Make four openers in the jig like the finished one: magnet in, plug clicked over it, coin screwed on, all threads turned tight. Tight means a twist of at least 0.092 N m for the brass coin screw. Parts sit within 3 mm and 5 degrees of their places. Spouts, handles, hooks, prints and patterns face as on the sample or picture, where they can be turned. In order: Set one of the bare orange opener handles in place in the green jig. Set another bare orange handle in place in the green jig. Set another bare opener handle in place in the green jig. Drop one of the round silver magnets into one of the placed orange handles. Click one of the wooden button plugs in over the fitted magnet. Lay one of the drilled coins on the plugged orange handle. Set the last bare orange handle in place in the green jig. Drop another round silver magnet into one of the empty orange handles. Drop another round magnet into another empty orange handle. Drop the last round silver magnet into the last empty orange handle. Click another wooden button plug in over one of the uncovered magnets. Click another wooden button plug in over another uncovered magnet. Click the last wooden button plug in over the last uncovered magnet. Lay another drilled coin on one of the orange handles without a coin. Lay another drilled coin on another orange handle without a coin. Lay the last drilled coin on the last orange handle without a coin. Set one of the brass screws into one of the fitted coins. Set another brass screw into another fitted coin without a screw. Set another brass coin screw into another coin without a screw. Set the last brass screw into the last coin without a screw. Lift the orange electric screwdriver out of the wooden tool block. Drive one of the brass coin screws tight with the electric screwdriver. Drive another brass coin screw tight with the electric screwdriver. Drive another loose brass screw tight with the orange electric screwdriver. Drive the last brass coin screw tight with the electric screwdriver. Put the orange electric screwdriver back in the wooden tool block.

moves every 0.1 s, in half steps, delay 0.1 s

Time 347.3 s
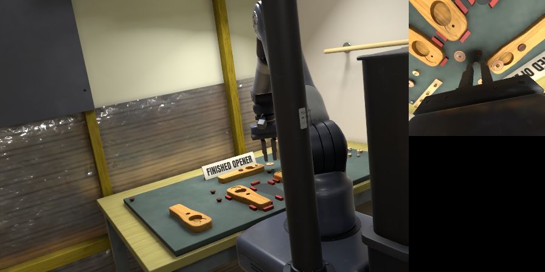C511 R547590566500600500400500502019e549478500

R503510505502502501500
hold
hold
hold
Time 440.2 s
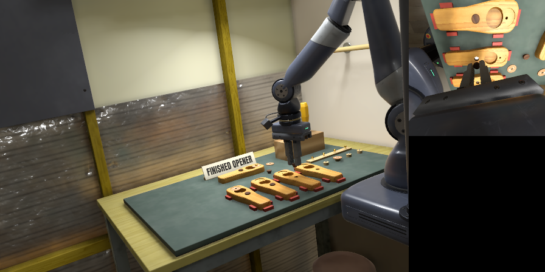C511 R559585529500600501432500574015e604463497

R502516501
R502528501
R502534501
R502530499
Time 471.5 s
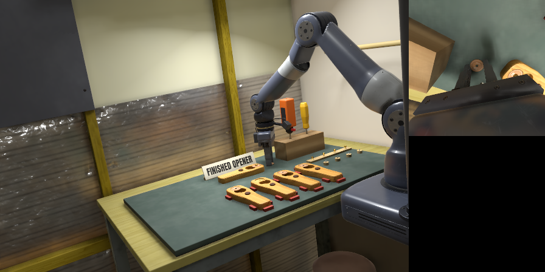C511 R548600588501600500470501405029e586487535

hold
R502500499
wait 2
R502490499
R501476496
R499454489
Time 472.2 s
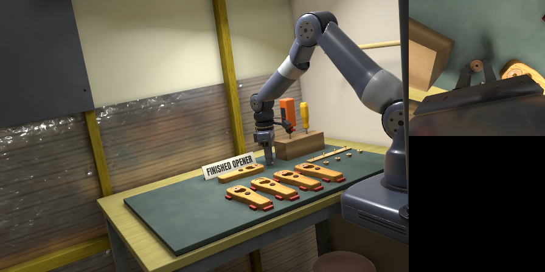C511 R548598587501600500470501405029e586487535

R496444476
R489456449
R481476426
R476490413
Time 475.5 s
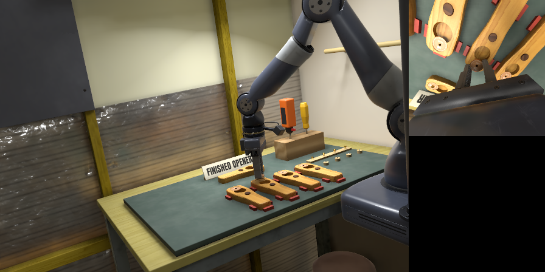C511 R531592534499600501470501405029e583473505

R502510501
R502504501
R502502501
hold
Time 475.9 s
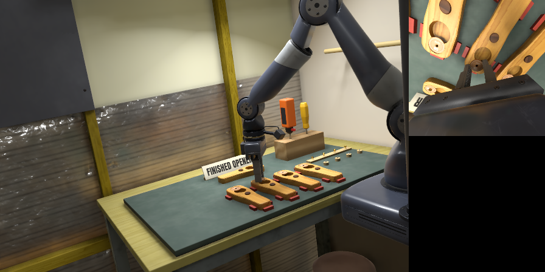C511 R531594534499600501470501405029e582474506

hold
R502500499499500502510
R502500499499500502508
hold
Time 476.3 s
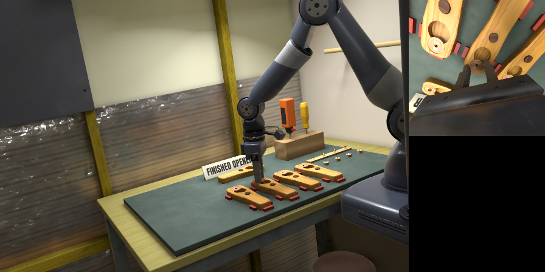C511 R531594534498600501470500405037e582474506

hold
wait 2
R509488506
R521476516
R543472532
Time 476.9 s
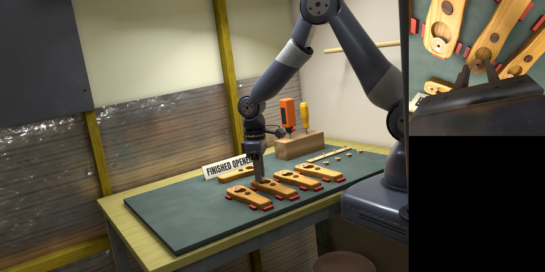C511 R532593535498600501470500405037e583473506

R564478548501500498485
R577488558
R583494562
R584498564
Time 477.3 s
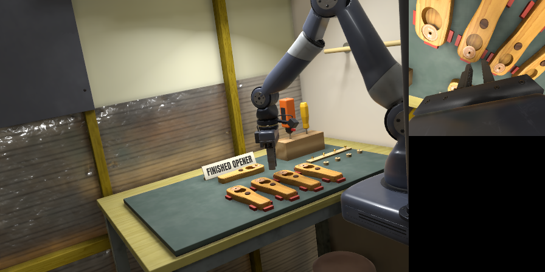C511 R546589545499600501470500405022e591470508

R584500564
R586500565
R586498565
R582498564
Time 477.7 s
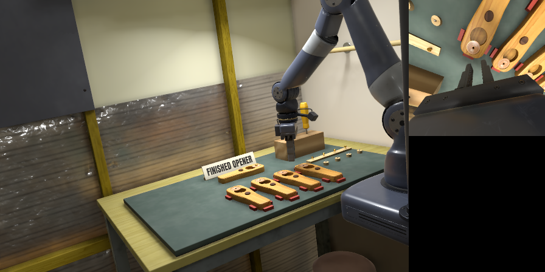C511 R565589559499600500470500405022e599469513

R580498563
R582500564501500498500
R582500564
R581500561
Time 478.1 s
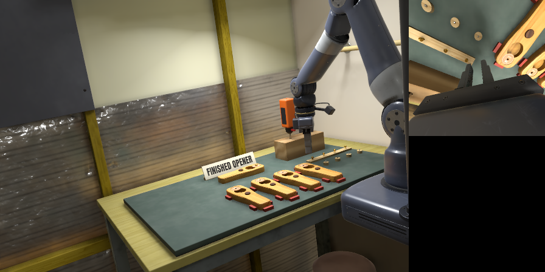C511 R584589573500600500470500405022e607469519

R571500552
R550498538
R526498519
R511500507
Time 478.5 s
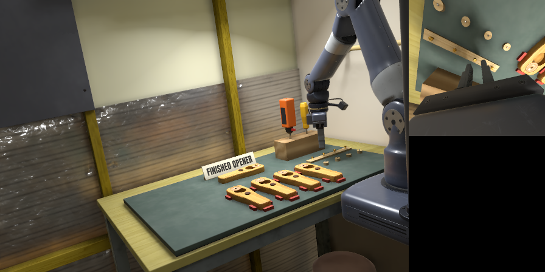C511 R597589582500600500470500405022e612471525

R504500501501500498500
hold
hold
hold
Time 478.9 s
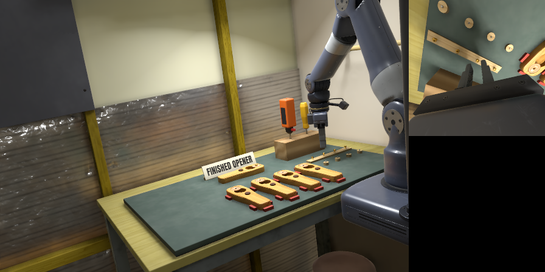C511 R597589583501600500470500405022e613471525

hold
R499500498
hold
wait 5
R501506498
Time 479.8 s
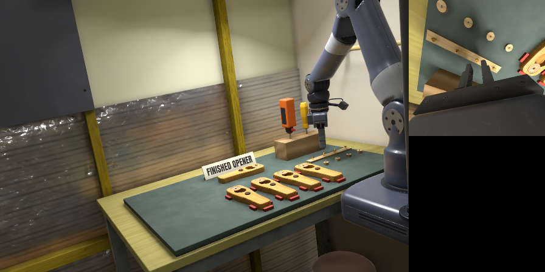C511 R597589583501600500470500405022e613471525

R501516498
R502524499
R502528501
R500522500
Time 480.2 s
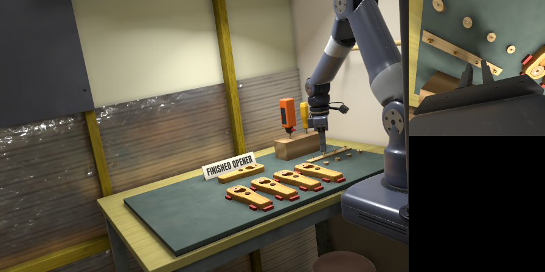C511 R597593583501600500470500405022e612472527

R500512500
R501506498
R502504499
hold
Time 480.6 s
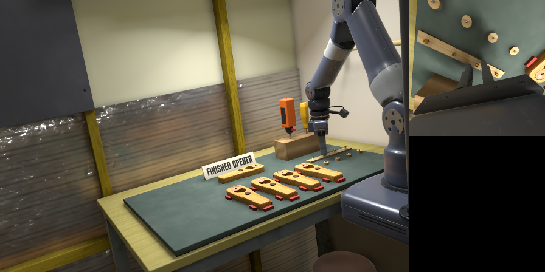C511 R597596583501600500470500405022e611474530

hold
hold
R501498498500500500484
hold
hold
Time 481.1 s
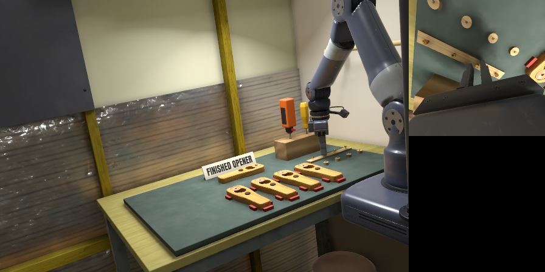C511 R597596583501600500470500405013e611474530

hold
hold
R500500500502500501497
hold
hold
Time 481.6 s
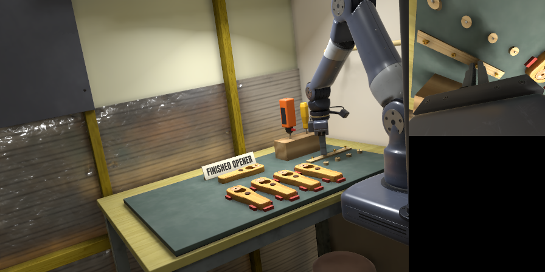C511 R597596583501600501470501405008e611474530

R502488499
R501474498
R492454492
R481442480
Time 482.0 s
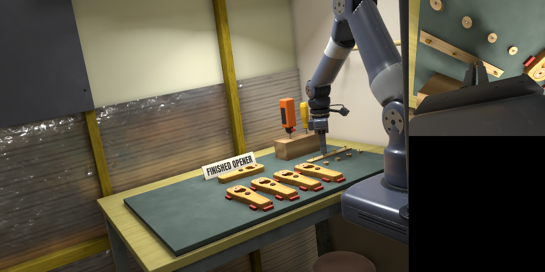C511 R597594583501600501470501405008e612473528

R459456462
R440478444
R429492435
R425498432
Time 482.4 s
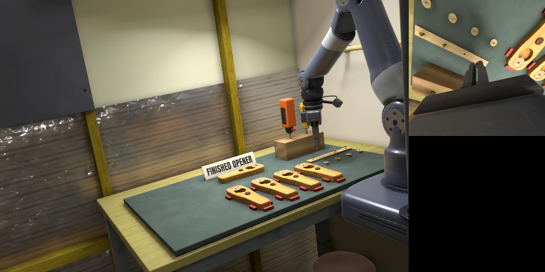C511 R588585575501600501470501405008e610468518

R423500431
R424500430
R422498429
R423498431
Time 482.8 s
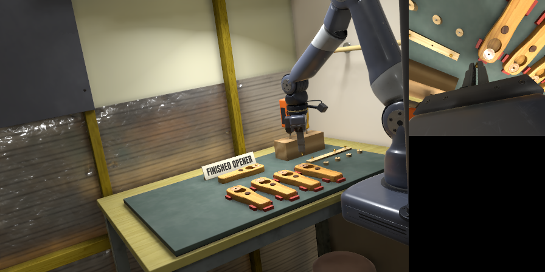C511 R571585560501600501470502405008e605466511

R429500435
R435500441
R455500459
R477500477
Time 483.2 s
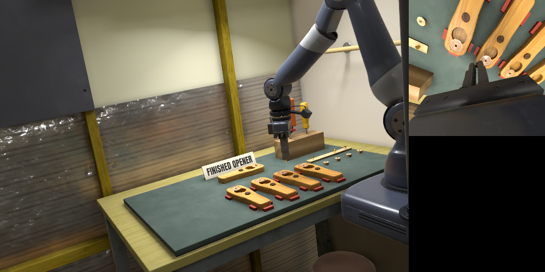C511 R555585547501600502470502405008e599467506

R492498492
hold
hold
R502500501
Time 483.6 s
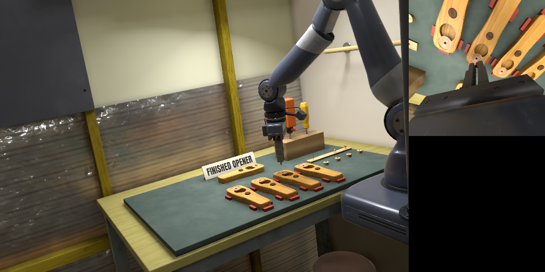C511 R551584544501600501470501405008e597467505

hold
hold
hold
R504500501
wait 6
R502504501
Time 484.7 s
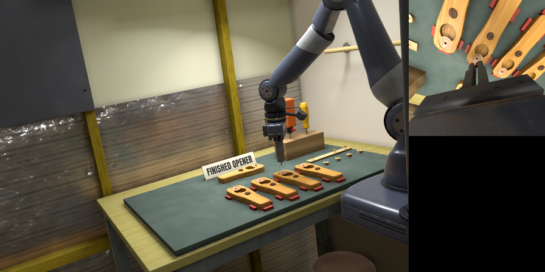C511 R551585544500600501470501405008e597467505

R502512501
R502524501
R500530500
R500522500
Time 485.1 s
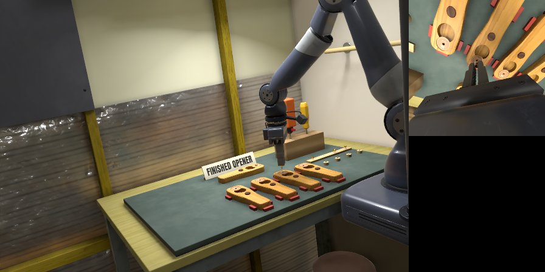C511 R551589544500600501470501405008e595468507

R502514501
R502510501
R502510501
R502512501
